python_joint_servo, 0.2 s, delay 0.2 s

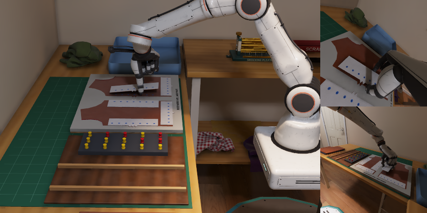R joints 19 28 90 -63 71 72, 615 -327 55, -6 -1 -100, -1 -100 1, 35, tips 22 27 177, 21 104 178, 9 64 89, -14 61 79, -31 60 72. Torso joints 347. Base. Camera 547 1293 785, -1 -89 -46, -100 0 1
arm.servo_j([0.332, 0.483, 1.565, -1.100, 1.237, 1.262])
arm.gripper.move(0.035)
arm.move_thumb(0.022, 0.027, 0.177)
arm.move_index(0.021, 0.104, 0.178)
arm.move_middle(0.009, 0.064, 0.089)
arm.move_ring(-0.014, 0.061, 0.079)
arm.move_little(-0.031, 0.060, 0.072)
torso.move(0.347)
base.move(0.000, 0.000, 0.000)

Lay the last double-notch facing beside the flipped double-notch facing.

arm.servo_j([0.330, 0.490, 1.566, -1.103, 1.235, 1.258])
arm.gripper.move(0.020)
arm.move_thumb(0.022, 0.038, 0.175)
arm.move_index(0.022, 0.094, 0.177)
arm.move_ring(-0.014, 0.061, 0.080)
base.move(0.000, 0.000, 0.001)
